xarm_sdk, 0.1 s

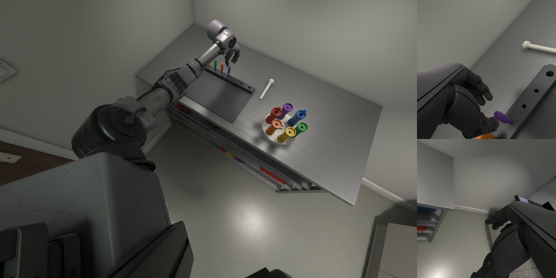R 486 -386 1225, 0 0 -100, 100 0 0, 96, tips 15 -12 123, 26 105 124, 5 106 125, -16 106 122, -40 102 103. L 559 669 1004, -1 0 -100, -96 -29 0, 29, tips 14 -25 124, 22 -69 126, 5 -69 125, -11 -40 66, -27 -38 59. Base. Head 69 69. Camera 180 52 1613, 13 34 -93, 93 -36 0
right.set_servo_cartesian([485.8, -386.0, 1225.2, 180.0, 0.0, 90.0])
right.set_gripper_position(850)
right.move_thumb(15.0, -12.1, 123.1)
right.move_index(25.9, 105.4, 124.4)
right.move_middle(5.0, 106.3, 125.3)
right.move_ring(-16.1, 106.2, 121.7)
right.move_little(-39.7, 102.0, 103.2)
left.set_servo_cartesian([559.1, 669.4, 1004.4, 179.7, 0.3, -73.4])
left.set_gripper_position(257)
left.move_thumb(14.4, -25.1, 124.4)
left.move_index(22.4, -69.1, 125.6)
left.move_middle(5.0, -69.0, 125.2)
left.move_ring(-11.3, -40.0, 65.8)
left.move_little(-27.1, -37.7, 59.3)
base.move(0.0, 0.0, 0.0)
head.move(68.7, 68.7)

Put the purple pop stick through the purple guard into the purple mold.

right.set_servo_cartesian([485.8, -386.0, 1225.3, 180.0, 0.0, 90.0])
left.set_servo_cartesian([559.5, 669.2, 999.0, 179.7, 0.3, -73.4])
left.move_thumb(14.5, -24.8, 124.4)
left.move_index(22.1, -69.4, 125.7)
left.move_middle(5.0, -69.1, 125.2)
left.move_ring(-11.6, -40.7, 65.1)
left.move_little(-27.4, -37.8, 59.1)
base.move(0.1, -0.2, 0.0)
